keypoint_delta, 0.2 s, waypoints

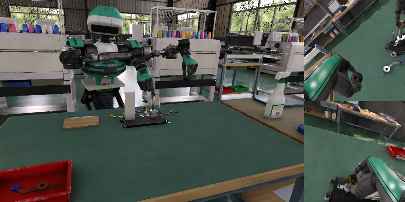R 15 270 956, 35 94 4, 7 1 -100, 12, tips 16 27 124, 15 65 125, 6 44 67, -10 42 59, -21 41 53. L 215 225 1147, -1 100 0, -33 -1 94, 15, tips 16 -26 124, 16 -68 125, 7 -45 63, -10 -43 56, -22 -42 51. Base. Camera 428, 1 31 95, 100 -3 0

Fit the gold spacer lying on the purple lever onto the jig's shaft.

R500504500500501487498500512t500504499i501495499m500500500r500500500l500500500 L500500500505499486495499514t500486497i502514496m500500500r500500500l501501501 B500500500
